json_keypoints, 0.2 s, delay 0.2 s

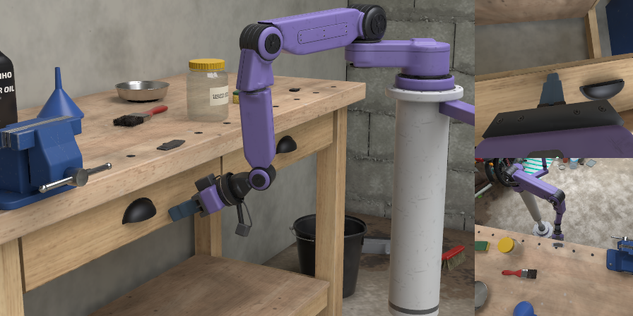R 548 -30 732, 74 -49 -46, 55 84 0, 0. Camera 796 1564 1266, -23 -94 -25, -97 24 -1
{"arm": {"points": [458.6, 28.8, 786.7, 542.5, -37.9, 731.8, 553.4, -21.1, 731.8]}}

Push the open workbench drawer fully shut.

{"arm": {"points": [469.4, 18.3, 786.3, 553.3, -48.7, 731.8, 564.2, -32.0, 731.7]}}
